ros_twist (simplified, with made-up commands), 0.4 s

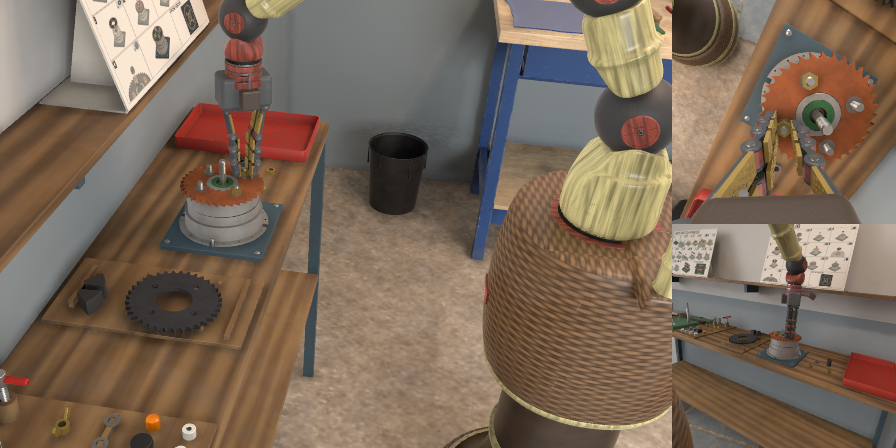R 658 -45 124, 1 0 -100, 87 50 1, 16. Base. Camera 373 1166 800, 7 -84 -54, -99 -12 6

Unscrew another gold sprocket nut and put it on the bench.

twist: {linear: {x: 0.003, y: 0.001, z: 0.001}, angular: {x: 0.02, y: 0.01, z: -1.54}}
gripper: {position: 0.031}
cmd_vel: {linear: {x: 0.000, y: 0.000}, angular: {z: 0.000}}
